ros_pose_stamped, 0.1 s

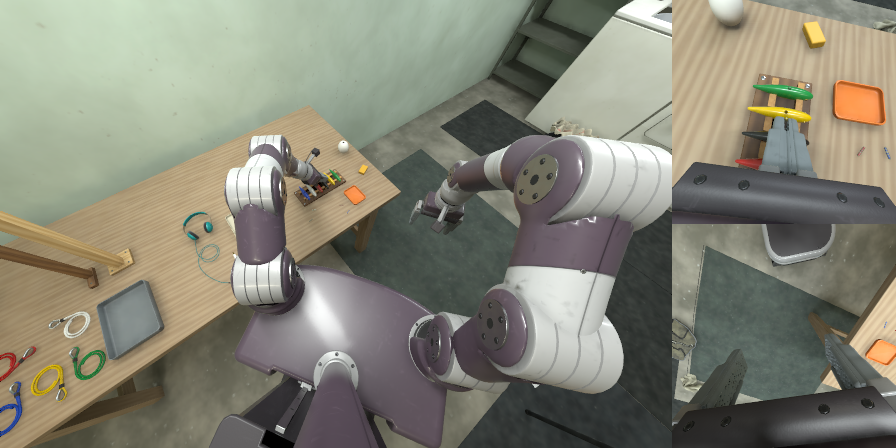R 397 -141 243, 0 0 -100, 0 100 0, 94. L 588 289 60, 53 -36 -77, -56 -83 0, 3. Camera 3 23 855, 43 15 -89, 34 -94 0
right_pose: {position: {x: 0.3967, y: -0.1414, z: 0.2432}, orientation: {x: 0.000, y: -1.000, z: 0.001, w: 0.001}}
right_gripper: {position: 0.0940}
left_pose: {position: {x: 0.5882, y: 0.2887, z: 0.0600}, orientation: {x: 0.899, y: -0.274, z: 0.327, w: 0.099}}
left_gripper: {position: 0.0031}

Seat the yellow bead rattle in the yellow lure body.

left_pose: {position: {x: 0.5907, y: 0.2866, z: 0.0593}, orientation: {x: 0.899, y: -0.274, z: 0.327, w: 0.099}}
left_gripper: {position: 0.0034}
